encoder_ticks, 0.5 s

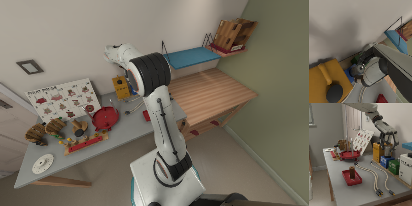R joints -4 23 86 -60 76 65, 705 -70 146, -1 0 -100, 39 -92 -1, 45, tips 21 32 176, 34 99 179, 8 99 178, -15 61 79, -31 59 72. Torso joints 357. Camera 10 119 666, 57 -32 -76, -48 -88 0
1999,2308,3025,1362,2909,2790,45,21,32,176,34,99,179,8,99,178,-15,61,79,-31,59,72,357

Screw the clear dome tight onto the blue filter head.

2092,2203,3167,1676,2516,2338,56,21,27,176,34,105,179,9,105,178,-14,58,90,-30,57,82,357
